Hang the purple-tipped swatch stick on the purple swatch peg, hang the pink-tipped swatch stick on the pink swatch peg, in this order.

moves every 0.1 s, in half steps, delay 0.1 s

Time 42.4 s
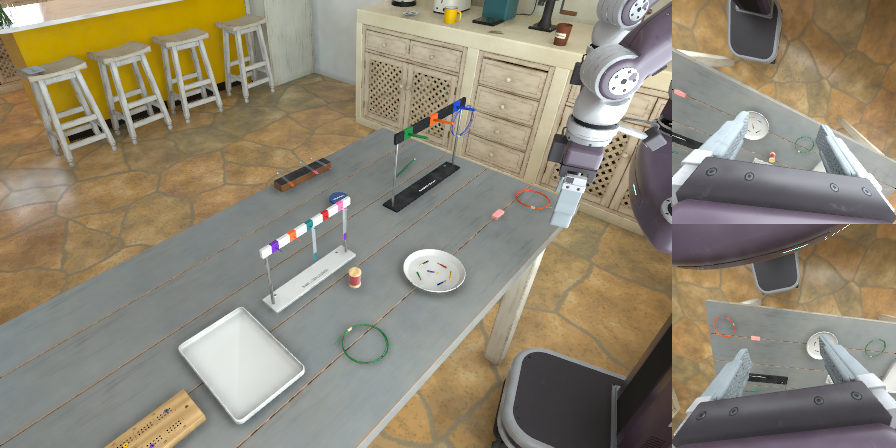C538 R628605463501600500454501411094e685514481 L595613405500600500454500411094e650514402

R502498501 L502498501
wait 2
Le496496502
L499500502502502501460
L493502499500508503460
L481506498501516508460
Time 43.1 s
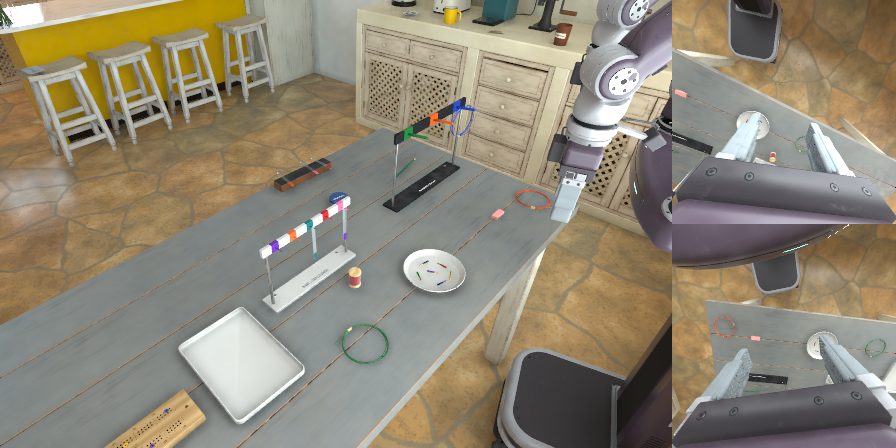C538 R628605463501600500454501411094e684513481 L595614405500600501453501412054e650513402

L470508497503526512500
L454512497501536518500
L438518497499546524500
R502500501 L426526503494550531500
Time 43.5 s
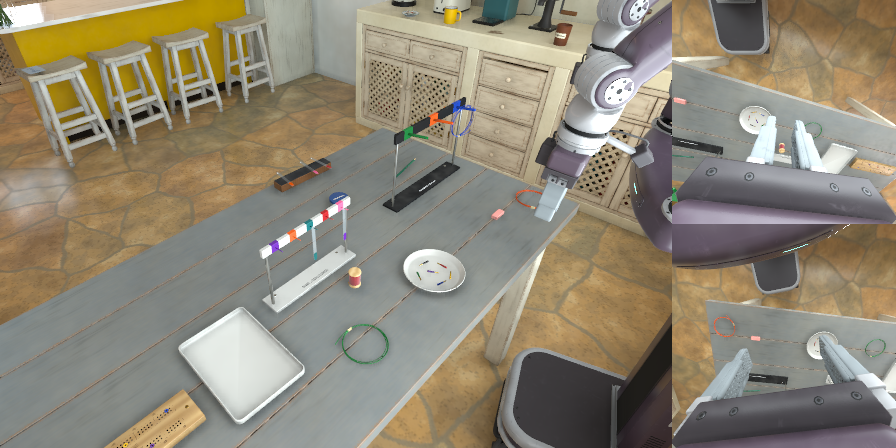C538 R628605463501600500454501411094e684513481 L587616404490599503435496424024e646514402

L419532510489550537500
L417536521486548540500
L420536534485544542500
Re500502500 L425536540486540540500e442522516
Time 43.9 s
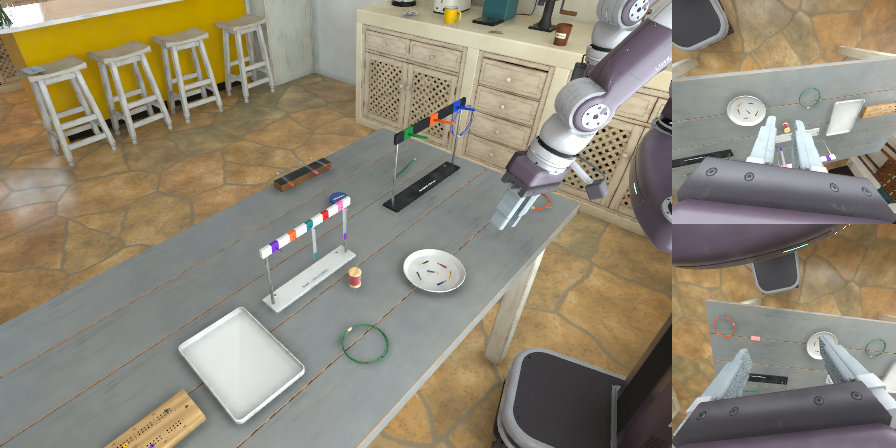C538 R628605463501600500454501411094e684513481 L570624407467594503417473452024e637517402

L429534548489538540500
L431534552492540539500
L434534555492544542500
L435536551489548543500
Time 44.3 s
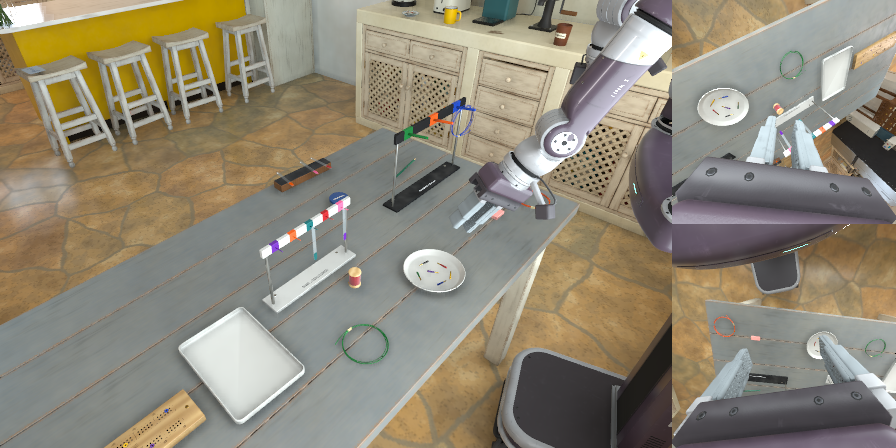C538 R628605463501600500454501411094e685513481 L554632417444583510418447479024e624523406

L434538542485550542500
L436538536479550542500
L440538531475548544500
L445538531471546543500
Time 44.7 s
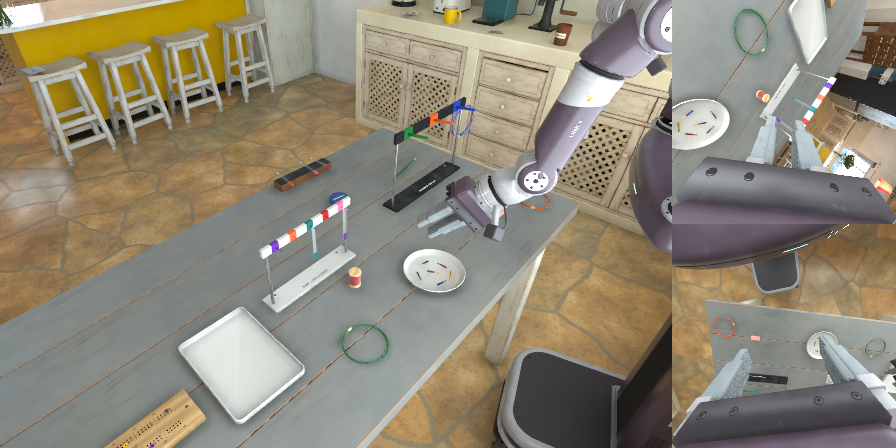C538 R627605463501600500454501411094e685513481 L540640425428566523435425514024e609536408

L450538535467544545500
L455538541464540546500
L460538545463538544500
L461538546463538544500
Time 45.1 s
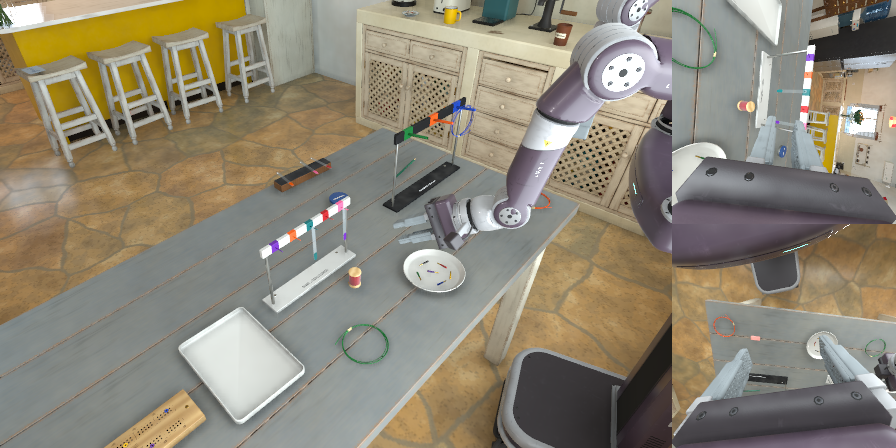C538 R627605463501600500454501411094e685513481 L529649433419548534471417548024e597552410

L467538545464538546500
L470540545464536546500
L474540543463534547500
L475540541465534548500
